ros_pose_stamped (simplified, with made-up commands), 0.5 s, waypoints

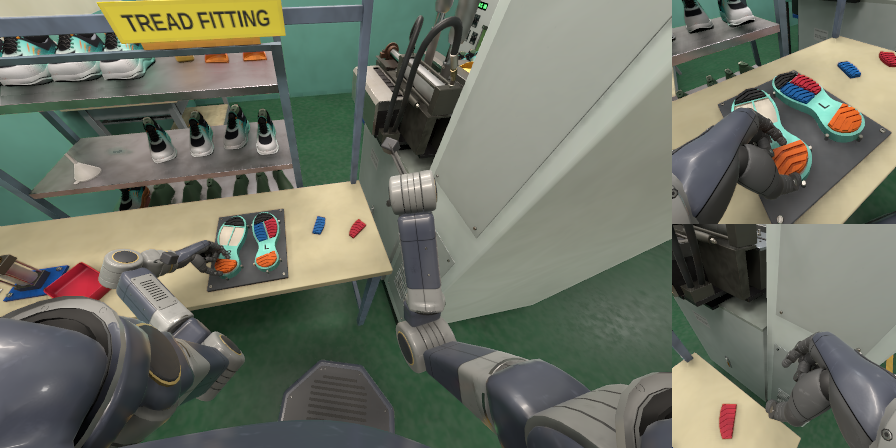R 545 -112 1075, 41 28 -87, 55 -83 -1, 32, tips 15 14 124, 15 80 126, 6 43 74, -10 40 66, -22 39 59. L 395 400 874, 1 -50 -87, -100 -2 0, 26, tips 15 -18 125, 15 -75 126, 7 -43 72, -10 -41 65, -21 -39 58. Base. Camera 108 10 1505, 61 7 -79, 12 -99 0
right_pose: {position: {x: 0.5446, y: -0.1122, z: 1.0747}, orientation: {x: -0.925, y: -0.279, z: -0.248, w: 0.078}}
right_gripper: {position: 0.0324}
right_thumb: {thumb_x: 0.0147, thumb_y: 0.0141, thumb_z: 0.1243}
right_index: {index_x: 0.0151, index_y: 0.0796, index_z: 0.1256}
right_middle: {middle_x: 0.0063, middle_y: 0.0434, middle_z: 0.0741}
right_ring: {ring_x: -0.0098, ring_y: 0.0399, ring_z: 0.0657}
right_little: {little_x: -0.0216, little_y: 0.0389, little_z: 0.0593}
left_pose: {position: {x: 0.3952, y: 0.4004, z: 0.8739}, orientation: {x: 0.690, y: -0.677, z: 0.183, w: 0.181}}
left_gripper: {position: 0.0262}
left_thumb: {thumb_x: 0.0150, thumb_y: -0.0180, thumb_z: 0.1248}
left_index: {index_x: 0.0148, index_y: -0.0751, index_z: 0.1256}
left_middle: {middle_x: 0.0066, middle_y: -0.0434, middle_z: 0.0723}
left_ring: {ring_x: -0.0095, ring_y: -0.0407, ring_z: 0.0647}
left_little: {little_x: -0.0213, little_y: -0.0391, little_z: 0.0583}
base: {forward: 0.0000, left: 0.0000, turn_left: 0.000}

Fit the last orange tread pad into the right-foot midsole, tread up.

right_pose: {position: {x: 0.5446, y: -0.1123, z: 1.0747}, orientation: {x: -0.925, y: -0.279, z: -0.248, w: 0.078}}
right_gripper: {position: 0.0327}
right_thumb: {thumb_x: 0.0148, thumb_y: 0.0139, thumb_z: 0.1243}
right_index: {index_x: 0.0152, index_y: 0.0798, index_z: 0.1256}
right_middle: {middle_x: 0.0063, middle_y: 0.0434, middle_z: 0.0742}
right_little: {little_x: -0.0214, little_y: 0.0390, little_z: 0.0590}
left_pose: {position: {x: 0.3954, y: 0.3998, z: 0.8681}, orientation: {x: 0.688, y: -0.678, z: 0.182, w: 0.182}}
left_gripper: {position: 0.0240}
left_thumb: {thumb_x: 0.0150, thumb_y: -0.0195, thumb_z: 0.1247}
left_index: {index_x: 0.0157, index_y: -0.0736, index_z: 0.1255}
left_middle: {middle_x: 0.0066, middle_y: -0.0435, middle_z: 0.0723}
left_ring: {ring_x: -0.0097, ring_y: -0.0400, ring_z: 0.0654}
left_little: {little_x: -0.0211, little_y: -0.0391, little_z: 0.0582}
